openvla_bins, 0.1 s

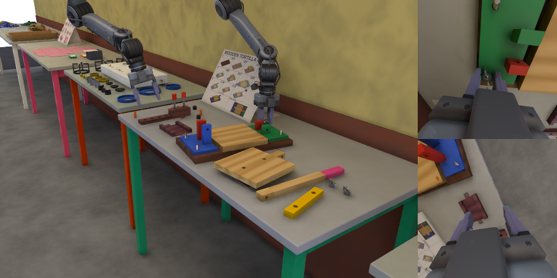R -242 -158 1519, 27 93 25, -93 32 -19, 70. L 237 -73 1587, 0 92 38, -94 13 -30, 30. Base. Camera 1407, 0 -92 -38

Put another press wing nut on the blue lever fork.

128 128 128 128 128 128 190 128 122 124 128 128 128 81 128 128 128
